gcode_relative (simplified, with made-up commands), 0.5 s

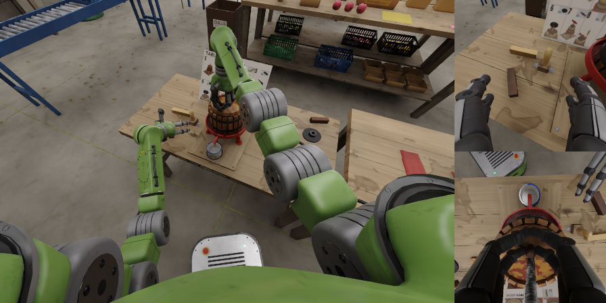R 673 -46 250, -11 6 -99, 51 86 0, 0, tips 18 -6 146, 18 7 146, -18 14 147, -18 -14 147. L 682 203 138, 75 -12 -64, -16 -99 0, 126, tips 18 74 146, 18 -74 146, -18 -73 147, -18 74 147. Base. Camera 105 -7 767, 53 -6 -84, -11 -99 0

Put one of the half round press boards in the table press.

T1 G91 G1 X1.9 Y-1.0 Z-7.2 A-1.6 B-2.5 C0.0 S0.0
T1 M100 (index) 0.0 -0.2 0.0
T1 M100 (middle) 0.0 -0.4 -0.1
T1 M100 (ring) 0.0 0.0 0.3
T2 G91 G1 X-0.3 Y0.0 Z0.3
